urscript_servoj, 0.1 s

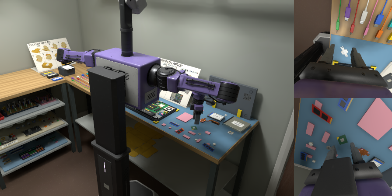R joints 100 84 52 134 -86 -83 -51, 333 -305 60, -1 0 -100, 80 60 -1, 47. L joints 93 108 63 138 -83 -89 -36, 291 379 83, 0 0 -100, 99 -10 0, 52. Torso joints 841. Base. Camera -841 -836 840, 70 55 -45, 62 -78 1
servoj([1.7535, 1.4736, 0.8990, 2.3312, -1.4925, -1.4408, -0.8934]) # right
rq_move(128) # right
servoj([1.6162, 1.8806, 1.1066, 2.4096, -1.4415, -1.5597, -0.6359]) # left
rq_move(113) # left
set_torso([0.841])
set_base([0.000, 0.000, 0.0000])

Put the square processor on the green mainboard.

servoj([1.7530, 1.4683, 0.8911, 2.3324, -1.5028, -1.4338, -1.0443]) # right
servoj([1.6154, 1.8811, 1.1076, 2.4097, -1.4423, -1.5627, -0.6338]) # left
set_base([0.000, 0.000, 0.0002])
